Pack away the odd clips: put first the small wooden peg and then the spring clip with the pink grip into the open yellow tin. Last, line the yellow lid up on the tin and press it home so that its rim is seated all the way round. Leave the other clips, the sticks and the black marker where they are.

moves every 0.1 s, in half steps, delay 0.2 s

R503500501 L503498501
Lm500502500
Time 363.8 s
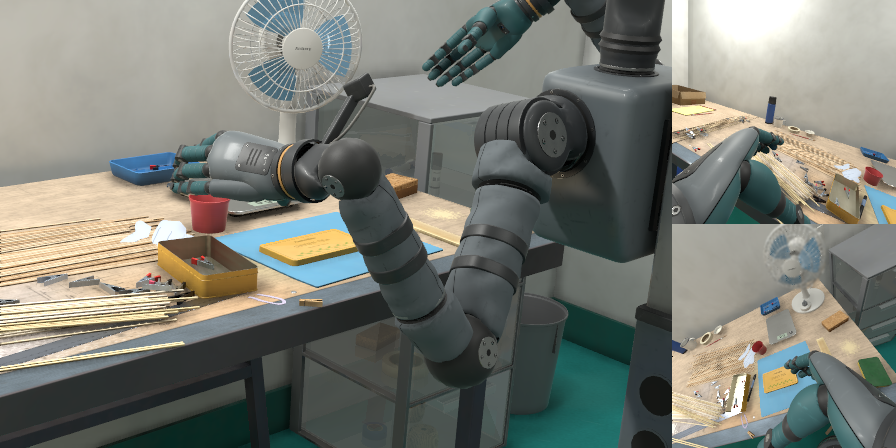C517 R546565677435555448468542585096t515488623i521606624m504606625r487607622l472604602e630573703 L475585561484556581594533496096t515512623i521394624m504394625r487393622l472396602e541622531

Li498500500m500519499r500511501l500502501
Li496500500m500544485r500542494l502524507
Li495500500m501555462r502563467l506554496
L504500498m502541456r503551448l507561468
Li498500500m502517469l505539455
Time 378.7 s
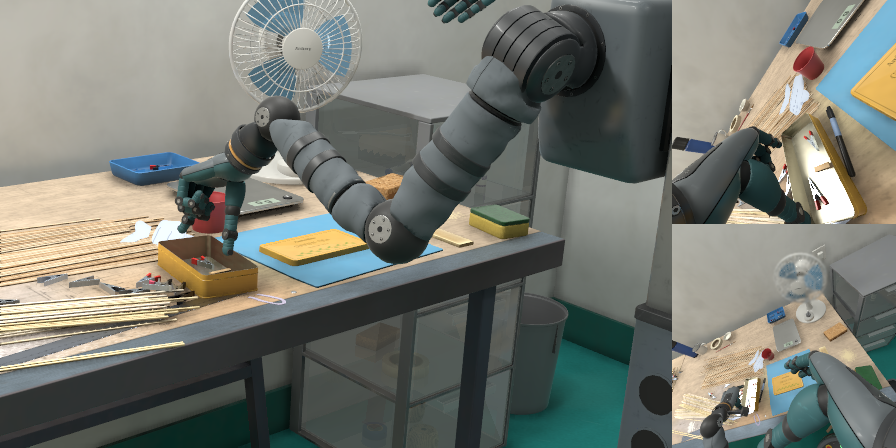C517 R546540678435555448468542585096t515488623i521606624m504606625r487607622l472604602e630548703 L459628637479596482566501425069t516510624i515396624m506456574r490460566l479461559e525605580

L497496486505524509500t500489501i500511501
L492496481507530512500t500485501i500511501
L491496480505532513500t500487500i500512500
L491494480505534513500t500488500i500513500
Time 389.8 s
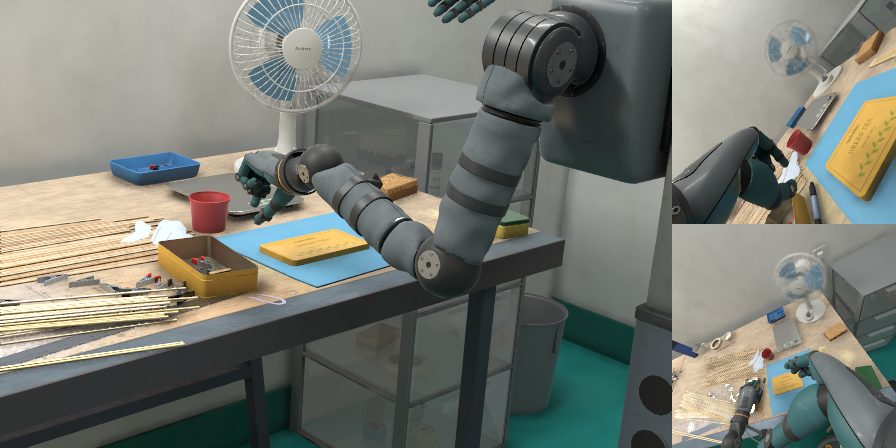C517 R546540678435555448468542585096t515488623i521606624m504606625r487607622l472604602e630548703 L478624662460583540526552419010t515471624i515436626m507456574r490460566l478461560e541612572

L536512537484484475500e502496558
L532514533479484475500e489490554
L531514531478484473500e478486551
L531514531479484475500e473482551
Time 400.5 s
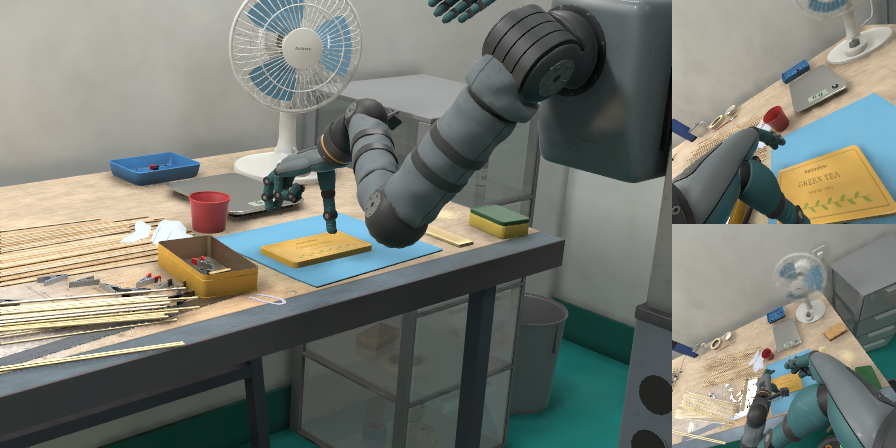C517 R546540678435555448468542585096t515488623i521606624m504606625r487607622l472604602e630548703 L493629675494599513581513443096t515512623i524396625m506394625r490460566l478461559e525603589

L509510504495510498500
L522524511488522495500
L528532514485526494500
L526534515486526496500
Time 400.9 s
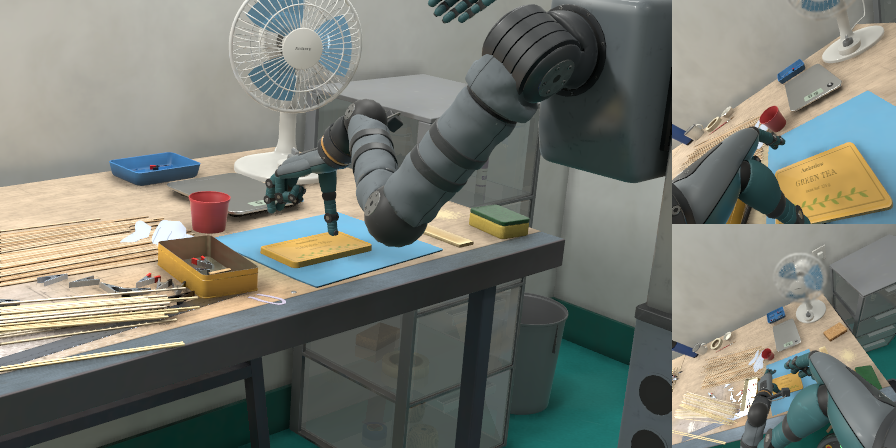C517 R546540678435555448468542585096t515488623i521606624m504606625r487607622l472604602e630548703 L495631676495599510578510438096t515513623i524396625m506394625r490460566l478461559e525602590

L519534510492518498500
L511534503495508498500
L504528500
L502518499
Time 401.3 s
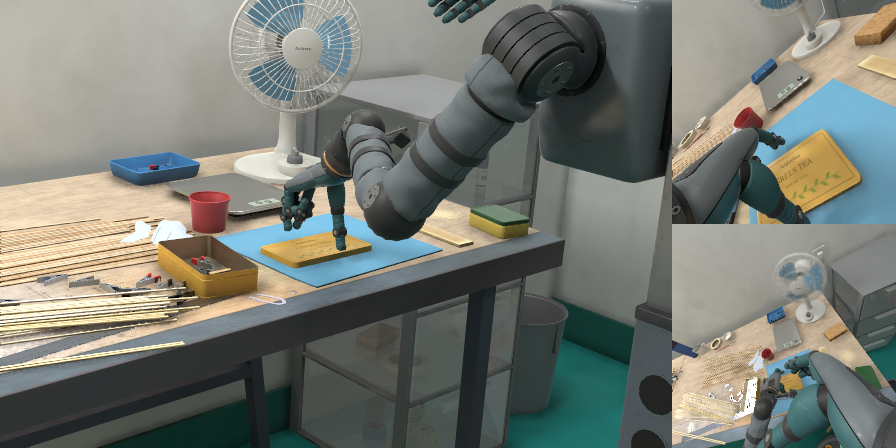C517 R546540678435555448468542585096t515488623i521606624m504606625r487607622l472604602e630548703 L500639678499600501567502426096t515513623i524396625m506394625r490460566l478461559e525601593

L501512497
L501504497
hold
hold
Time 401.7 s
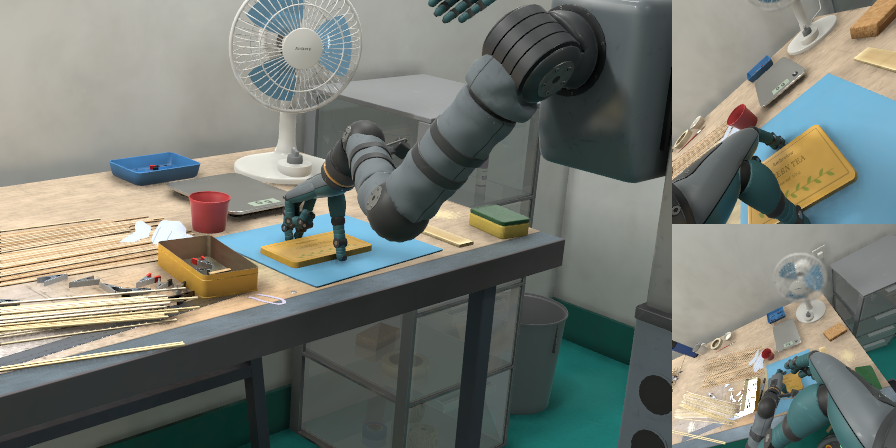C517 R546539678435555448468542585096t515488623i521606624m504606625r487607622l472604602e630548703 L500643679499600501567502426096t515513623i524396625m506394625r490460566l478461559e526602593

Lt500499500i500501500m500501500
Lt500495501i500505500m500505500
Li500504500
L500502496t500491501m500506500
L500504496t500497501i500494498m500506500
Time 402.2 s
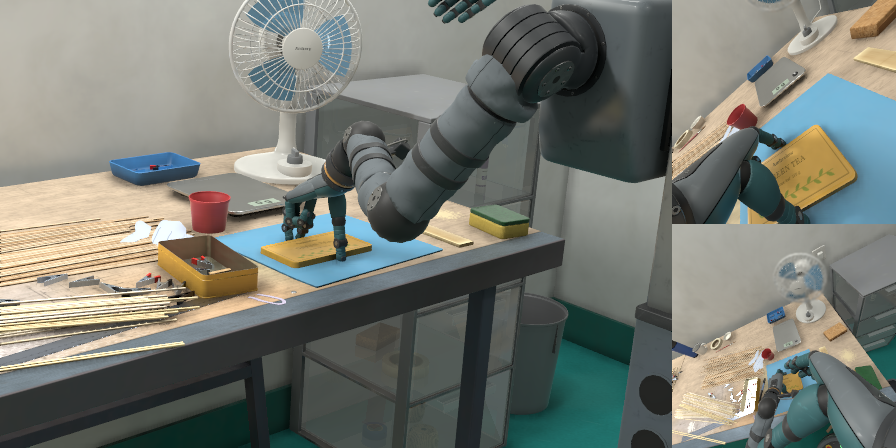C517 R546540678435555448468542585096t515488623i521606624m504606625r487607622l472604602e630548703 L500643679499600501567502426096t515510623i523402627m506395625r490460566l478461559e526602593

Lm500506500
Lm500506501
L501506497m500506501
Lm500506501
L502506495m500501500
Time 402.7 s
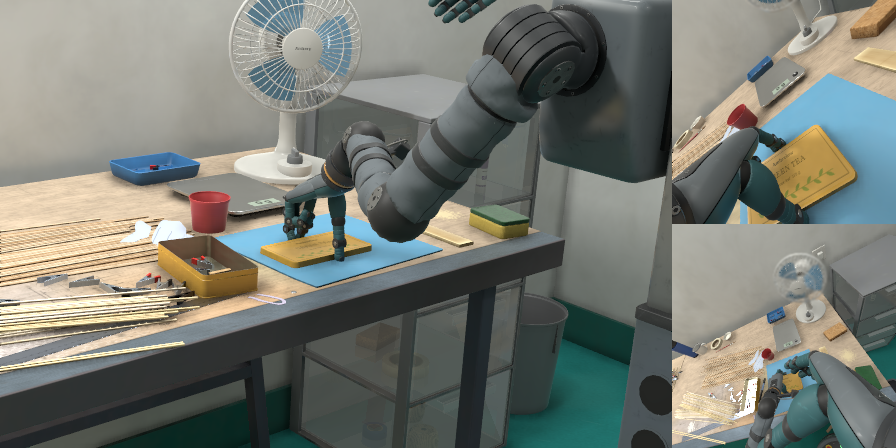C517 R546540678435555448468542585096t515488623i521606624m504606625r487607622l472604602e630548703 L500643679499600501567502426092t515508624i523400626m506401625r490460566l478461559e526602593

Lt500487502i500501500m500506500r500500499l500500499
Lt501470503i500509502m500514500r500500497l501500498
Lt502455500i499517503m500522499l501500497
Lt502455499i499517502m500522498r500500497
Lm500522498r500500497l501500497
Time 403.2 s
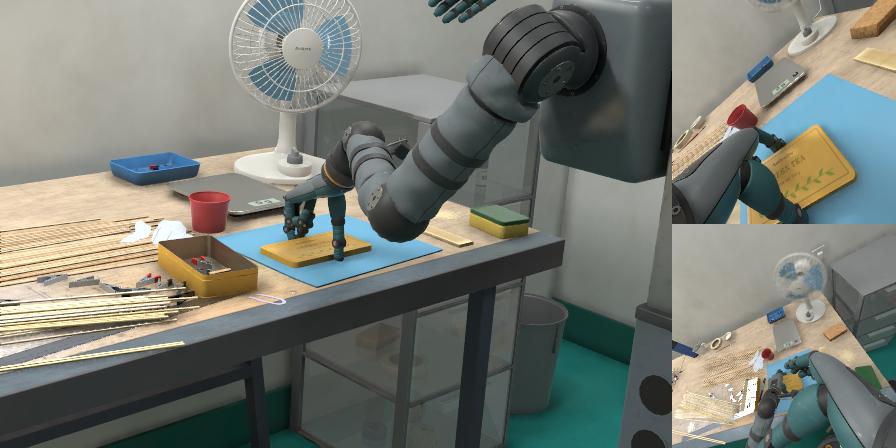C517 R546540678435555448468542585096t515488623i521606624m504606625r487607622l472604602e630548703 L500643679499600501567502426089t515506624i523402627m506403625r490460565l479461559e526602593

Lr500500497
Lr500500497l500499498
L501500497500500500500r500500497l500500498
L501496497
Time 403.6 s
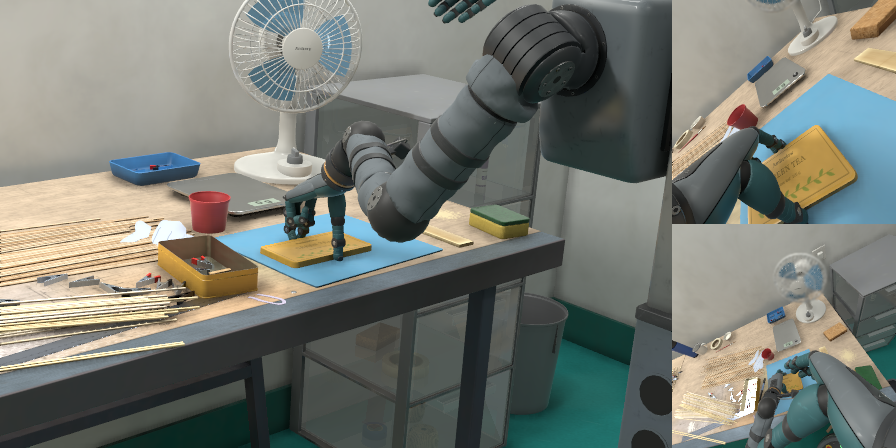C517 R546540678435555448468542585096t515488623i521606624m504606625r487607622l472604602e630548703 L500642679499600502567502426087t515505625i523403627m506404625r490460561l479461555e526602593

L500494496i500515502r500499498l500499498
L500484496
L501474497
L501478497r499499499l500499499
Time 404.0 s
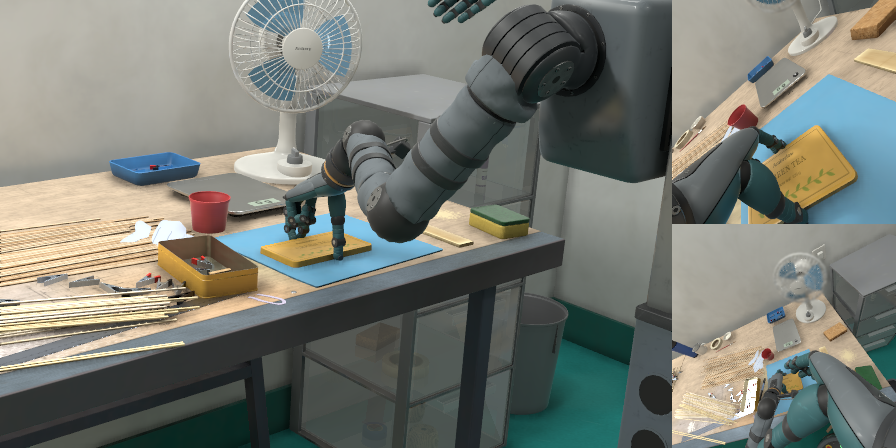C517 R546540678435555448468542585096t515488623i521606624m504606625r487607622l472604602e630548702 L500642679499600501567502426086t515505625i523403627m506404625r491460558l479460553e526602593

L501490497
hold
Lr500498499l500499499
L500498500
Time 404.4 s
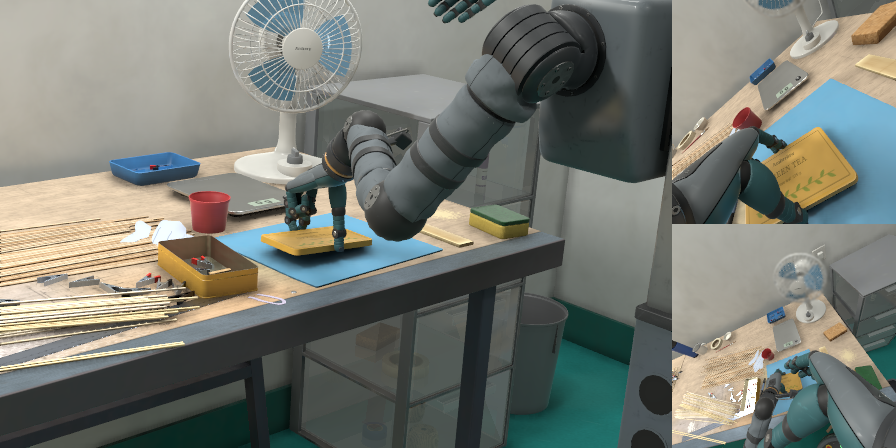C517 R546539678435555448468542585096t515488623i521606624m504606625r487607622l472604602e630548703 L500638678499600502567502426086t515505625i524404627m507404625r490459557l478459551e525601593

L496482493503496501500
L490460485508490502500
L481458478512480505500
L476470472516474505500
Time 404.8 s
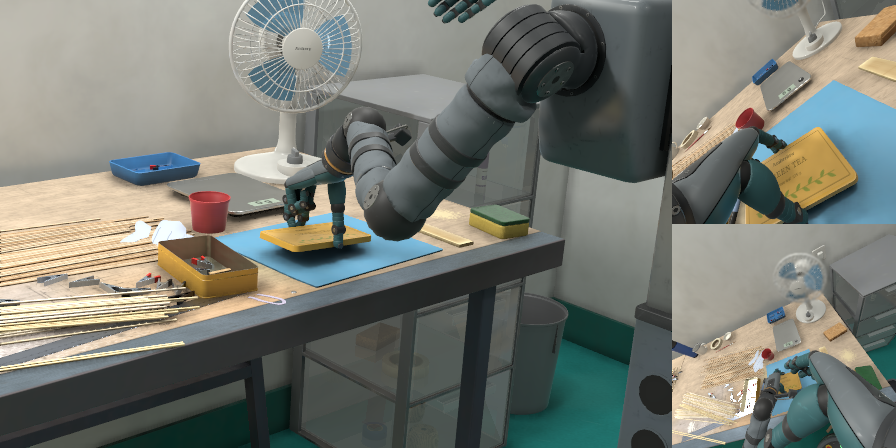C517 R546540678435555448468542585096t515488623i521606624m504606625r487607622l472604602e630548703 L499636678498600503569503427086t515505625i524404627m507404625r490457556l478458551e525601593

L472480470519472506500
L471482468518470508500
L472482470518470508500
L472484470520470507500
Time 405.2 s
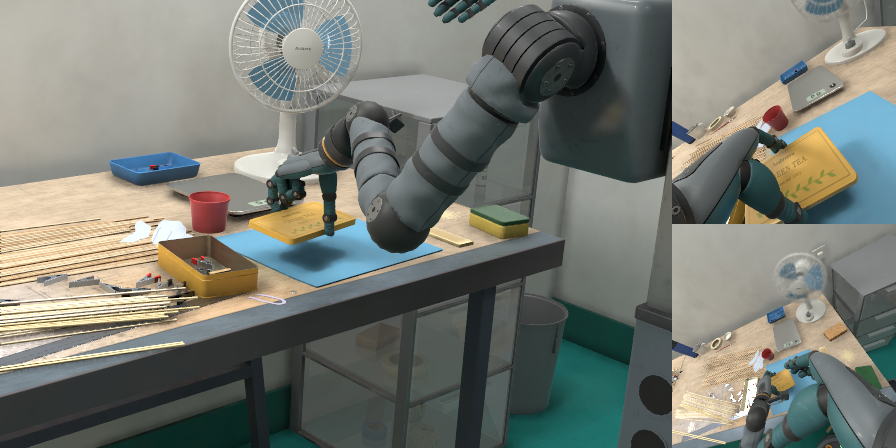C517 R546539678435555448468542585096t515488623i521606624m504606625r487607622l472604602e630548703 L493629673492599515581515443086t515505625i524404627m507404625r490457556l478458551e526603587

L474484469520470507500
L474482469518470508500t503456499
L473482471518470508500
L473482471520470507500e509506491
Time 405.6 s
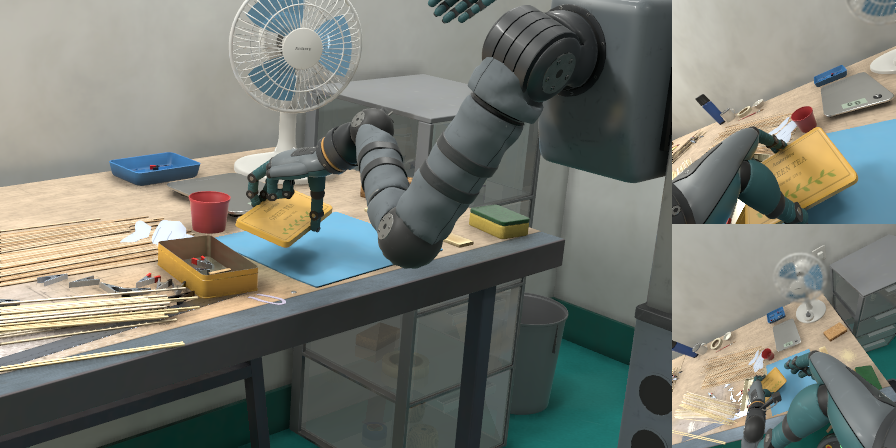C517 R546540678435555448468542585096t515488623i521606624m504606625r487607622l472604602e630548703 L486625667482595526590527467086t515505625i524404627m507404625r490457556l478458551e529606582

L475484470517470507500e510504492
L472486470516470505500
L470494471508470498500
L470504473499470489500e492494527
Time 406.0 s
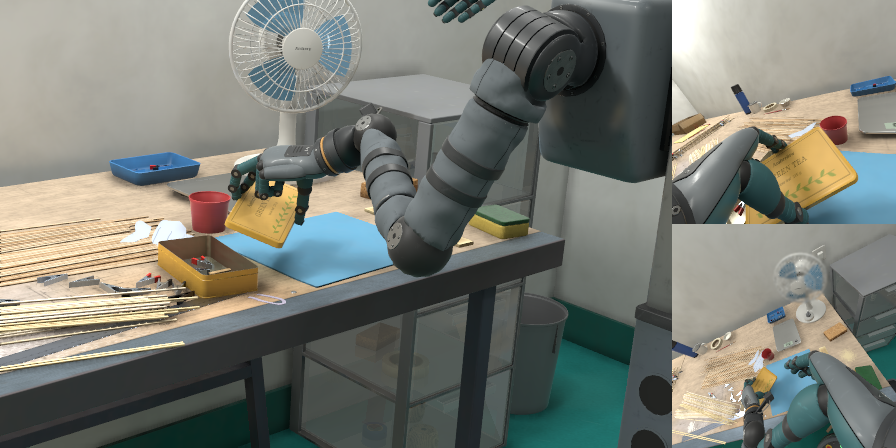C517 R546539678435555448468542585096t515488623i521606624m504606625r487607622l472604602e630548703 L480621661470589534594534493086t515505625i524404627m507404625r490457556l478458551e532608579

L469508476494470485500e474486532
L470510475490470482500e474482535
L470510473489470481500e474478535
L470512475489470481500e468474533
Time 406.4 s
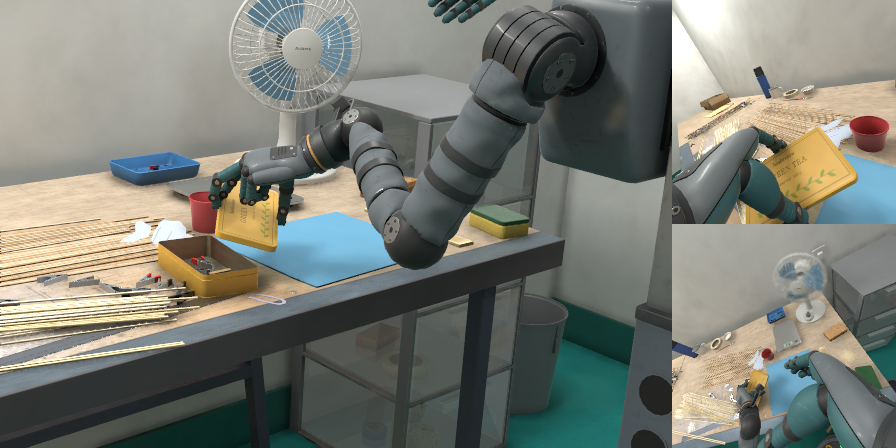C517 R546540678435555448468542585096t515488623i521606624m504606625r487607622l472604602e630548703 L473623655470592526595527514086t515505625i524404627m507404625r490457556l478458551e531607583

L470512473490472482500e470474532
L470510475490472482500e476474536
L473510476490474482500
L475508479491476484500
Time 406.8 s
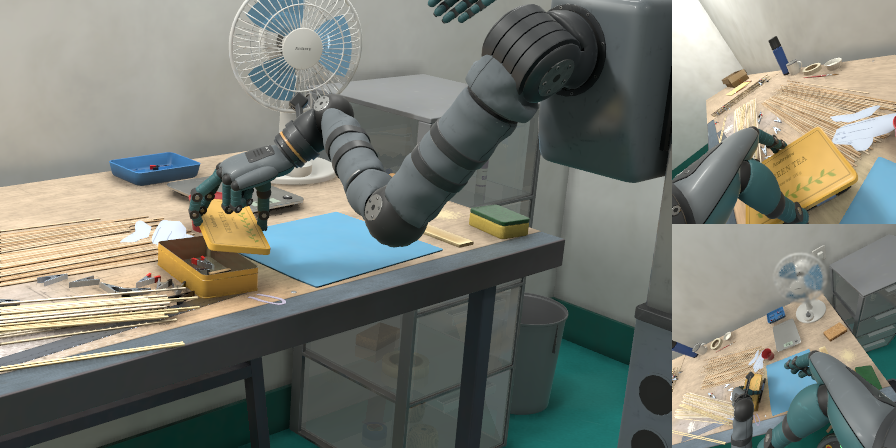C517 R546540678435555448468542585096t515488623i521606624m504606625r487607622l472604602e630548703 L466626649480597513593515534086t515505625i524404627m507404625r490457556l478458551e525602590

L479510482493480488500
L482512485494484489500
L489516488495488491500
L492520490497492495500
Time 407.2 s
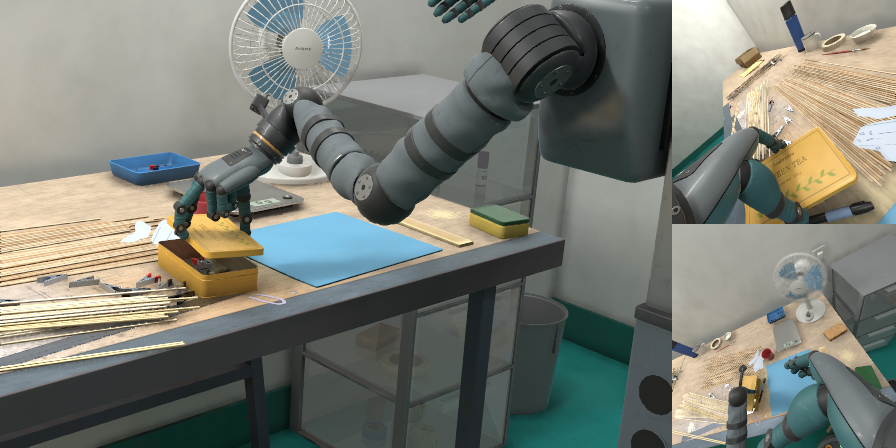C517 R546540678435555448468542585096t515488623i521606624m504606625r487607622l472604602e630548703 L461628645490599504587507549086t515505625i524404627m507404625r490457556l478458551e522597597

L496516493499496498500
L500506496500498500500
hold
hold
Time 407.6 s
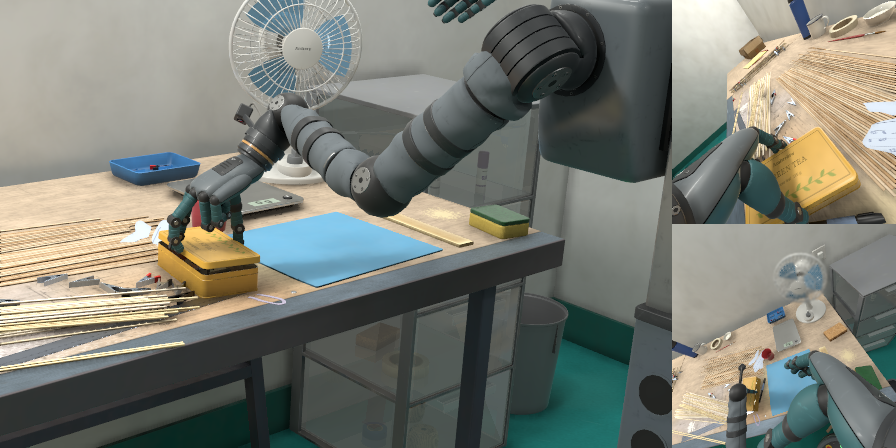C517 R546540678435555448468542585096t515488623i521606624m504606625r487607622l472604602e630548703 L459632643493600502584505554086t515505625i524404627m507404625r490457556l478458551e521595599

hold
L499502498
L498506496
L498508496503502501500
L500508496
L503506496500500500500
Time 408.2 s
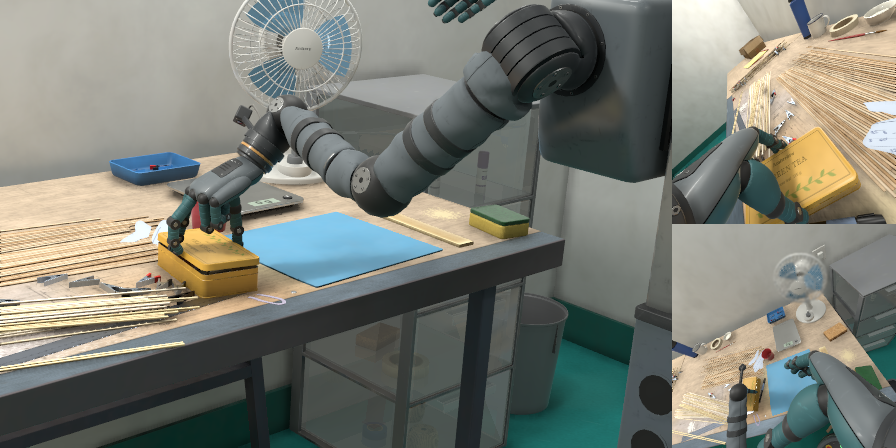C517 R546540678435555448468542585096t515488623i521606624m504606625r487607622l472604602e630548703 L459633643493600502584505554086t515505625i524404627m507404625r490457556l478458551e521595599

L504506498
L502508499
L502512499
L504514498
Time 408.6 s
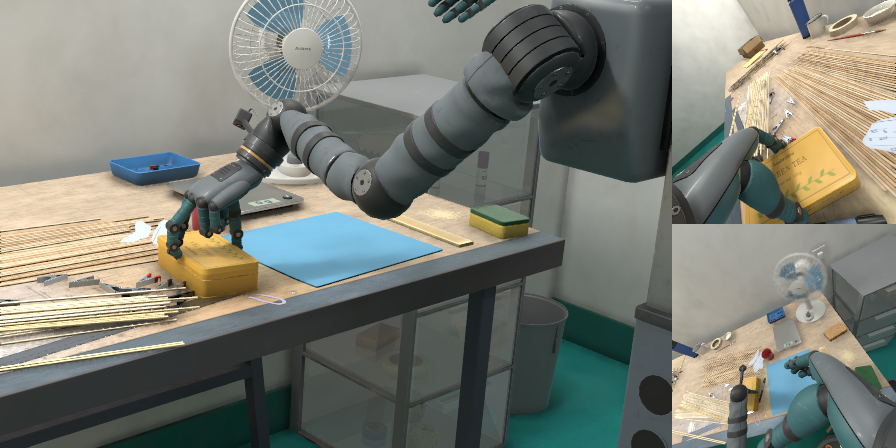C517 R546539678435555448468542585096t515488623i521606624m504606625r487607622l472604602e630548703 L459634643493600503584505553086t515505625i524404627m507404625r490457556l478458551e521596599

L503518496
L503522496
L503524496
hold
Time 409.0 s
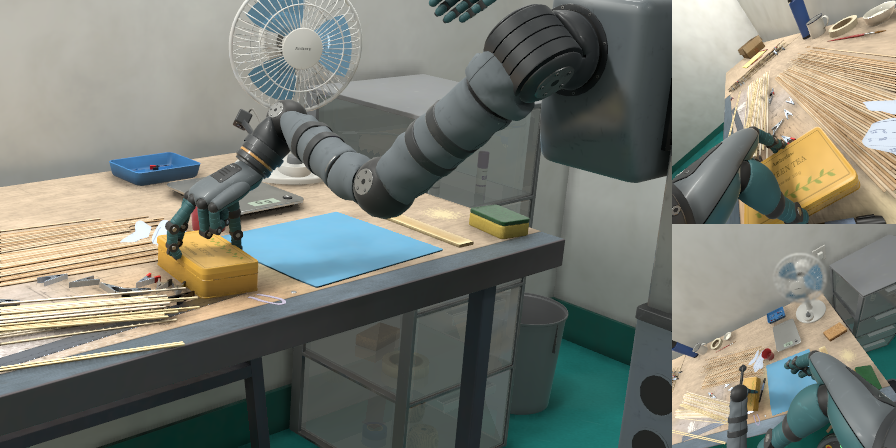C517 R546539678435555448468542585096t515488623i521606624m504606625r487607622l472604602e630548703 L459634643492600503584505553087t515506625i523404627m507404625r490457556l478458551e521596599

L503524496
hold
hold
hold
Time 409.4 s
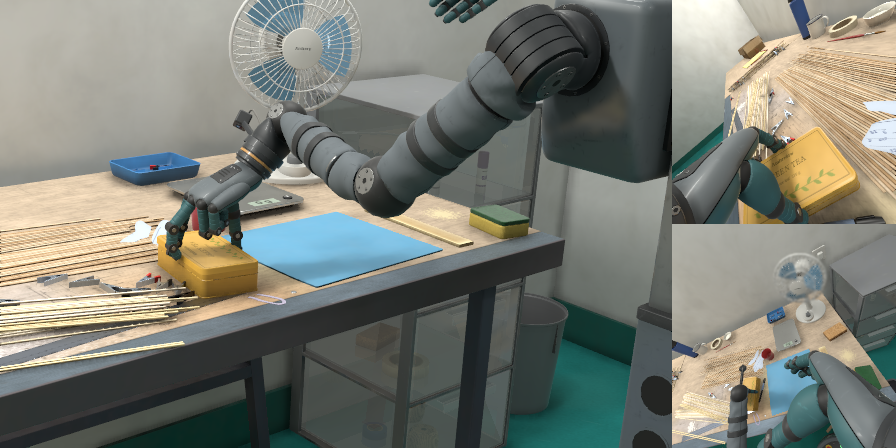C517 R546540678435555448468542585096t515488623i521606624m504606625r487607622l472604602e630548703 L458635643492600503584505553087t515506625i523404627m506404625r490457556l478458551e521596599

hold
hold
L505522497
hold
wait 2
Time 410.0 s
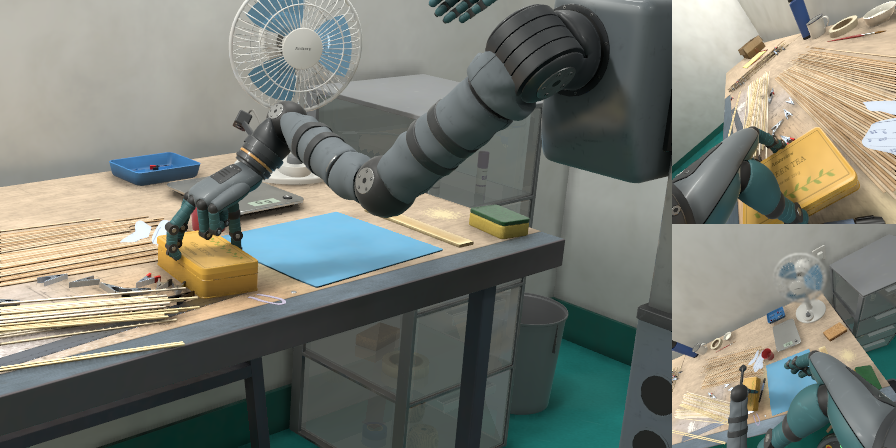C517 R546540678435555448468542585096t515488623i521606624m504606625r487607622l472604602e630548703 L458635643492600503584505554087t515506625i523403627m506404625r490457556l478458551e521596599

hold
L504520495
L504518495
L504514495
L504512495
L507510496
L507506496t501455498i499515502
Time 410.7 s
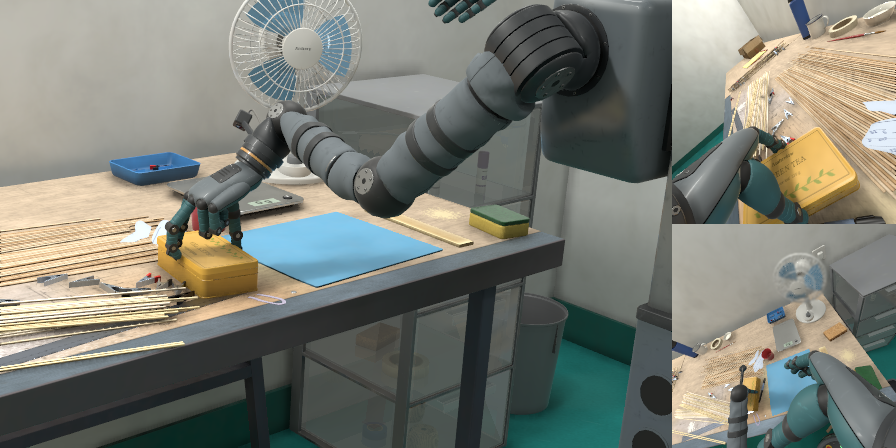C517 R546540678435555448468542585096t515488623i521606624m504606625r487607622l472604602e630548703 L459635643492600503584505553087t515506625i523404627m506404625r490457556l478458551e521596599

hold
L507508496
hold
L507508496
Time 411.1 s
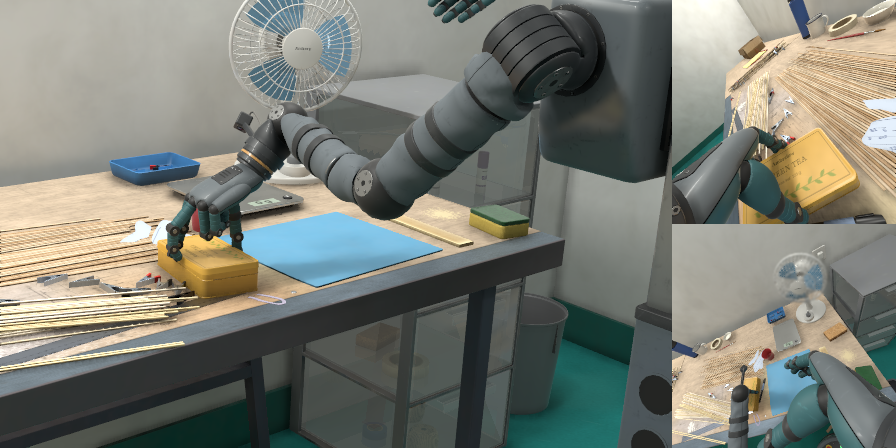C517 R546539678435555448468542585096t515488623i521606624m504606625r487607622l472604602e630548703 L459635643492600503584505553086t515505625i523404627m507404625r490457556l478458551e521596599

hold
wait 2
L506510494
hold
L506512494
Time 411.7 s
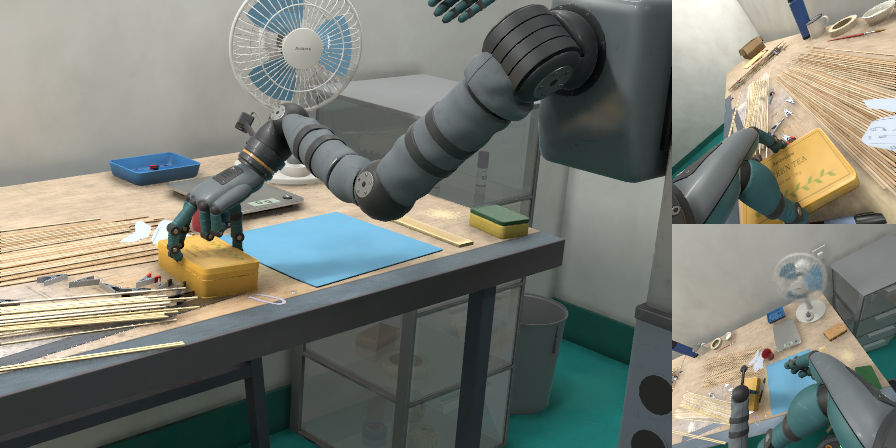C517 R546539678435555448468542585096t515488623i521606624m504606625r487607622l472604602e630548703 L459635643492600503584506553086t515505625i524404627m507404625r490457556l478458551e522596598

L504508495
L506510494
L505512493
hold
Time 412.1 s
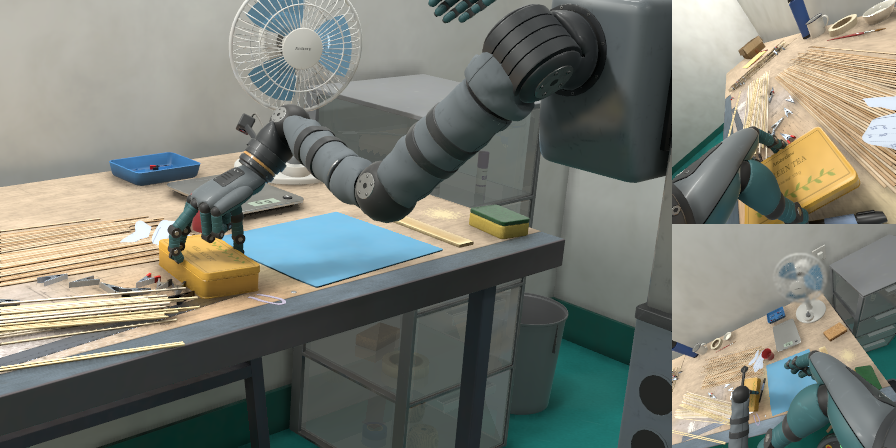C517 R546539678435555448468542585096t515488623i521606624m504606625r487607622l472604602e630548703 L460636643492600503585506553086t515505625i524404627m507404625r490457556l478458551e522597598

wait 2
L506514494
L505518493
L505520493
L507522492
L507524492
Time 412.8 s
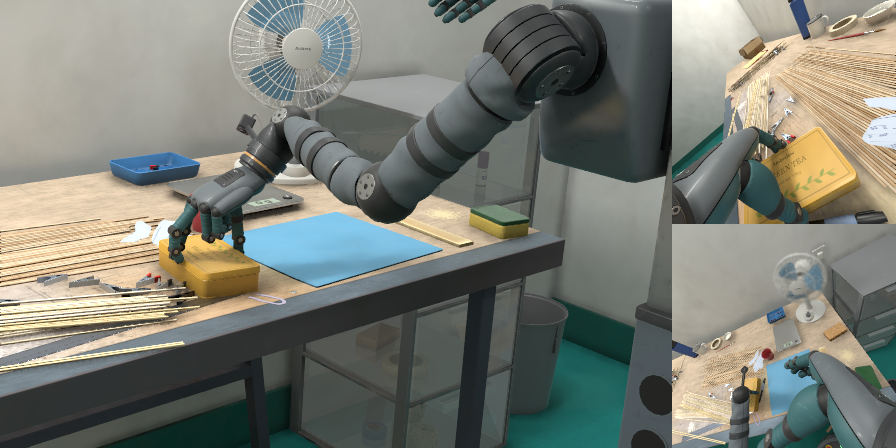C517 R546539678435555448468542585096t515488623i521606624m504606625r487607622l472604602e630548703 L459636643491600503584506553086t515505625i524404627m507404625r490457556l478458551e522597598

hold
L507526492
hold
hold
hold
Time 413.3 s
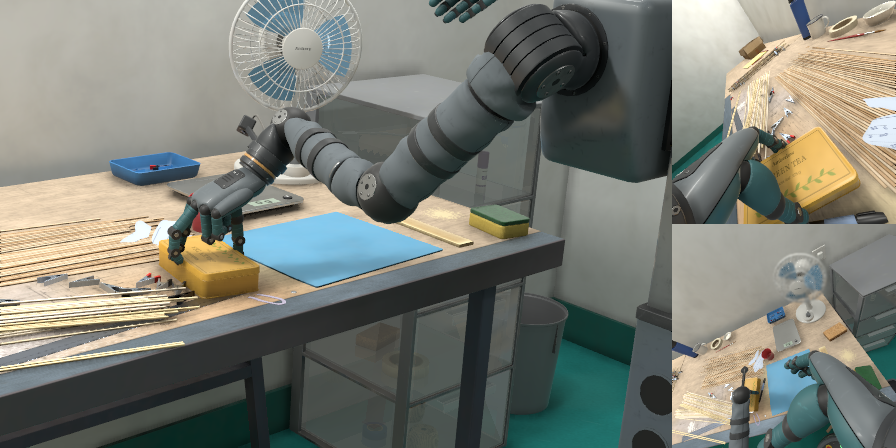C517 R546539678435555448468542585096t515488623i521606624m504606625r487607622l472604602e630548703 L459636643491599503584506553087t515505625i524403627m507404625r490457556l478458551e522597598

hold
L504502495499500498500t501473502i499509502m499513500
L505506493497500495500t500495501i500501500m500502500
L505508493t500501500i500499500m500499500
L507502492t500501500i500498500m500499500
L505476493502500499500t500501500m500498500
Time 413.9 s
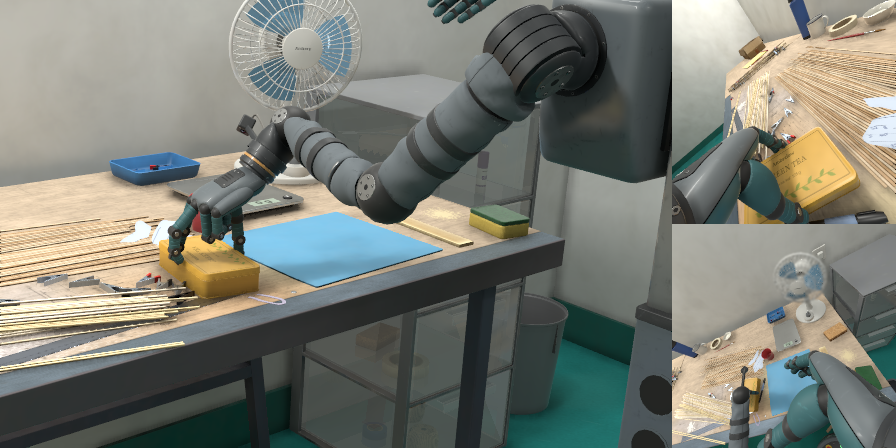C517 R545540678435555448468542585096t515488623i521606624m504606625r487607622l472604602e630548703 L459636643492600503585506553088t516506624i524403627m507403625r490457556l478458551e522597598

L500446491503500505500t500501500m500498500
L490434482509500516500t500503499i500497499m500492500r500501502l500501502
L486438471513500525500i500494498m500492500r500501504l500501503
L483446464516500530500i500493498r500503505l501502506
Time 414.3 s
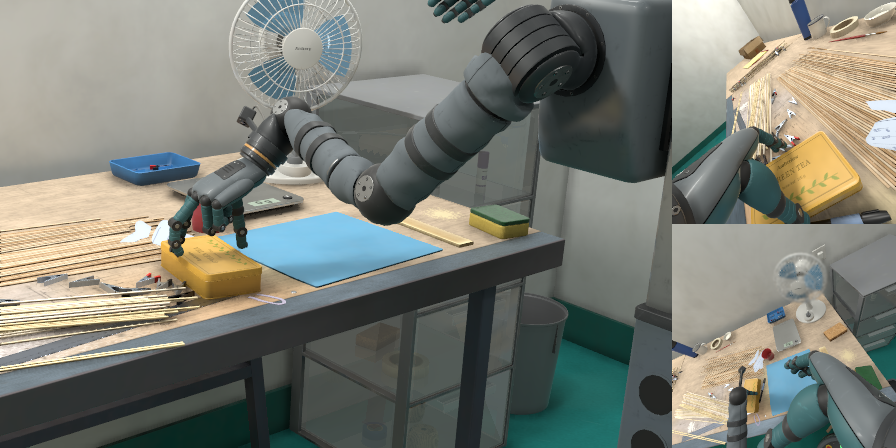C517 R546539678435555448468542585096t515488623i521606624m504606625r487607622l472604602e630548703 L460631642491600503584506553092t516509624i524403627m507401625r490457556l478458551e521597597

L483454464516500530500t499502500i500492498r500501506l500501503
L482458467515500528500m499500500l501502504
L484460470514500529500r500500504l501501503
L487466473512498526500l501501503
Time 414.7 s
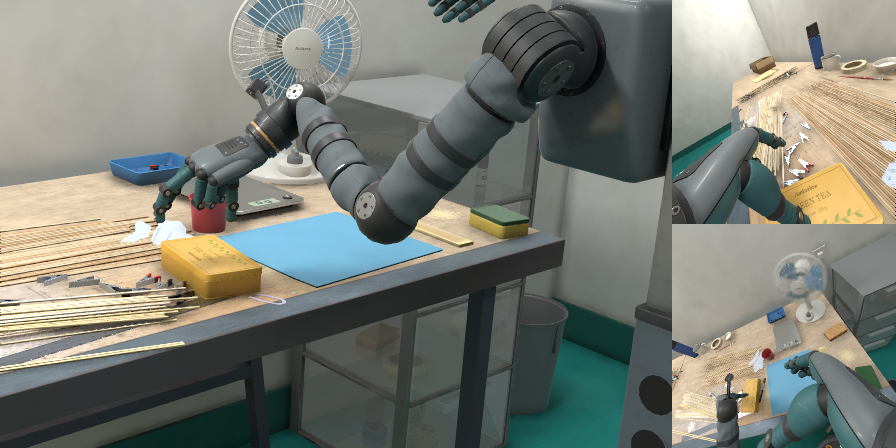C517 R546539678435555448468542585096t515488623i521606624m504606625r487607622l472604602e630548703 L455618635471595515582517554096t516512623i523398625m507393625r490460561l478460556e522601586

L489470476511500521500r500500502
L490474478510500518500r500500501l500500501e499502469
L492480481508500514500e497500474
L497490490505500509500
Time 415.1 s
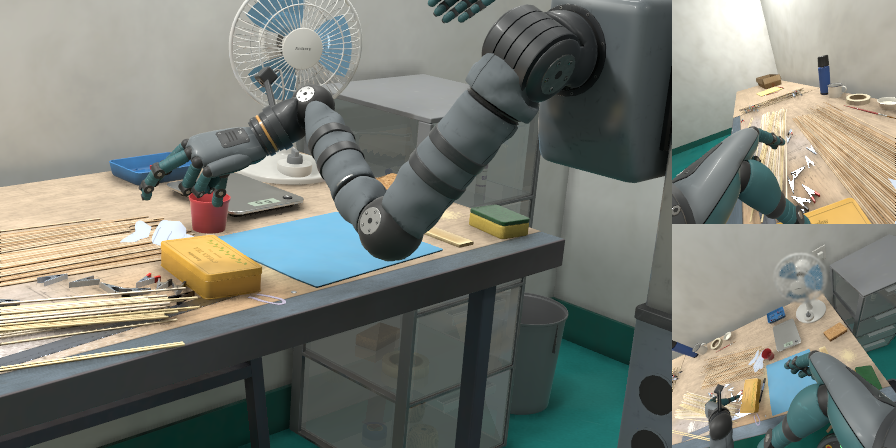C517 R546539678435555448468542585096t515488623i521606624m504606625r487607622l472604602e630548703 L451610630454585524578527557096t515513623i523397625m506394625r490460565l479461559e523603578

hold
hold
hold
hold
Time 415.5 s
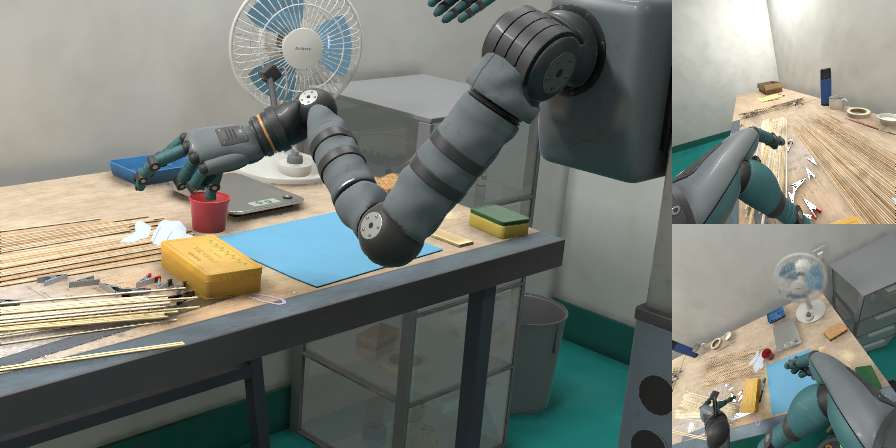C517 R546540678435555448468542585096t515488623i521606624m504606625r487607622l472604602e630548703 L450608628448581527576530558096t515513623i523397625m506394625r490460566l479461559e523604574

L502498499
L503498501
hold
hold
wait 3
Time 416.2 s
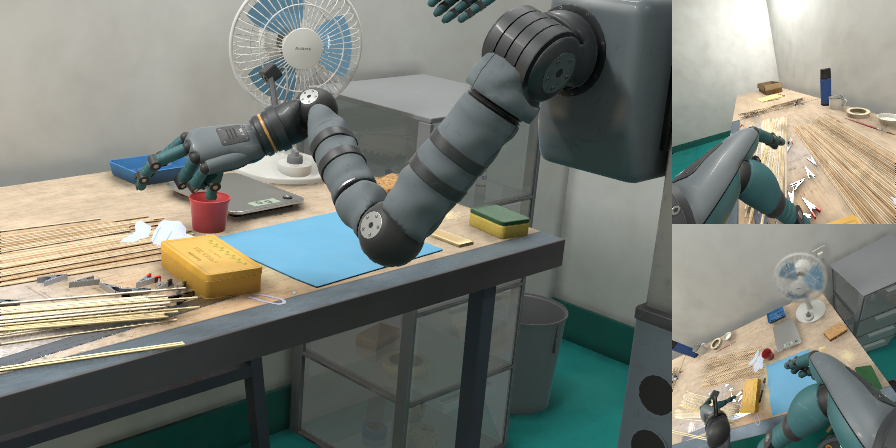C517 R546540678435555448468542585096t515488623i521606624m504606625r487607622l472604602e630548703 L450607628448581527576530558096t515513623i523397625m506394625r490460566l479461559e523604574

hold
hold
hold
hold
